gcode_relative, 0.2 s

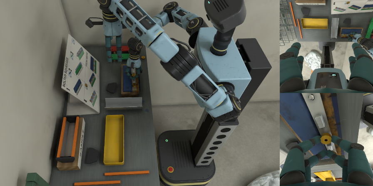R 403 -252 70, 7 24 -97, -96 27 0, 19, tips 19 -18 130, 19 17 130, -19 6 126, -19 -6 127. L 475 17 544, 0 0 -100, 0 -100 0, 112, tips 19 66 131, 19 -66 131, -19 -66 131, -19 66 131. Base. Camera 417 682 1125, -4 -60 -80, -100 5 1

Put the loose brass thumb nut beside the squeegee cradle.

T1 G91 G1 X-6.8 Y-0.7 Z0.1 A-0.1 B0.0 C23.7 S4.3
